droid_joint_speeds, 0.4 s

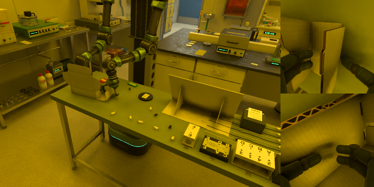R joints -10 8 74 -14 -87 -68, 507 -118 857, 10 42 -90, 18 88 43, 27, tips 0 -19 125, 12 25 131, -12 24 131. L joints -22 6 79 -17 -93 -59, 477 48 871, 9 -36 -93, -12 92 -37, 55, tips 0 37 135, 12 -36 136, -12 -36 135. Torso joints 794. Base. Camera 1392 812 1608, -75 -41 -52, -50 87 4

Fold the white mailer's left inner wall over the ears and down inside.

[0.00, 0.00, 0.00, 0.00, 0.00, 0.00, 0.64, 0.000, -0.016, 0.006, 0.000, 0.000, 0.000, 0.000, 0.000, 0.000, -0.06, 0.04, 0.00, 0.00, -0.06, 0.05, 0.56, 0.000, -0.003, -0.005, 0.000, 0.000, 0.000, 0.000, 0.000, 0.000, 0.000, 0.000, 0.000, 0.000]
